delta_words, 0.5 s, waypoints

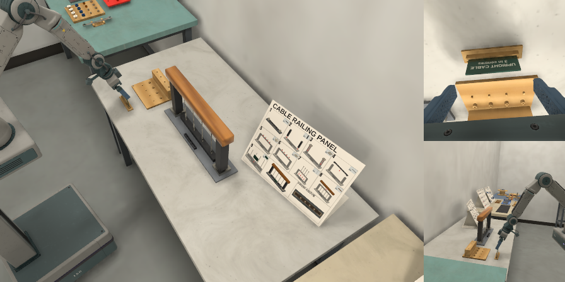R -427 1125 1242, 32 93 20, -52 0 86, 110. Base. Camera 1220, 0 77 63, 100 0 0

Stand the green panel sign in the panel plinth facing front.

R right 2 down 51 near 1 close 10 B500500500
